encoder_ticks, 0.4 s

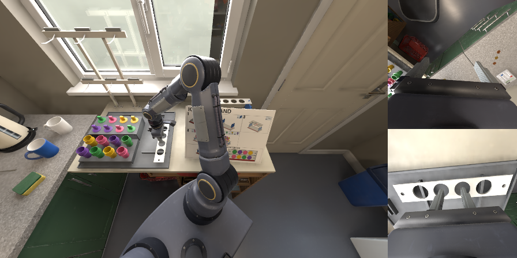R joints 3 35 4 104 -31 46 -22, 458 -214 49, 0 0 -100, -71 70 0, 40. L joints 28 1 2 81 -18 89 -28, 343 464 322, 0 0 -100, 0 100 0, 110. Torso joints 582. Base. Head -45 53. Camera 26 -52 688, 43 -43 -79, -70 -71 0
2078,2443,2088,3236,1691,2567,1799,40,2368,2058,2069,2966,1844,3064,1735,110,582,0,0,2048,1539,2646

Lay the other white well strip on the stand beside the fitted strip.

2080,2474,2075,3242,1675,2527,1811,40,2368,2057,2068,2966,1844,3064,1735,110,582,0,0,2048,1541,2646
